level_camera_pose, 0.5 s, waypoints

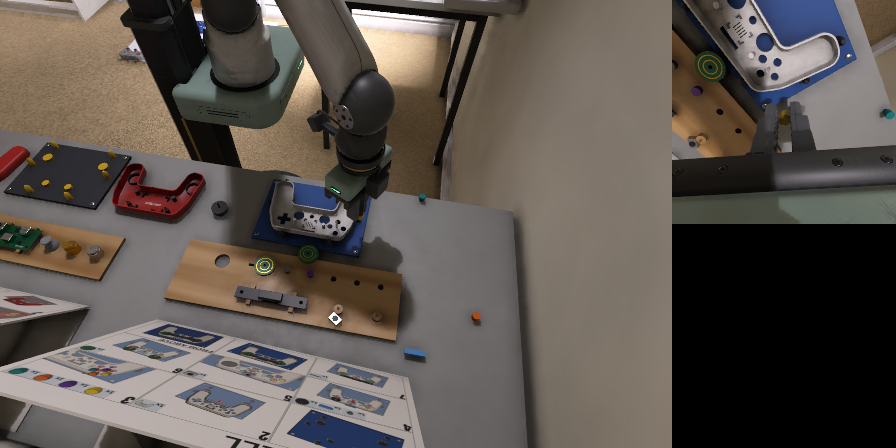R 34 528 382, 0 100 0, 63 0 78, 12. Base. Camera 615, 0 83 55, 100 0 0
R509632346500600500563500578012 B500500500

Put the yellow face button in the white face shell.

R502636347500600500538500593006
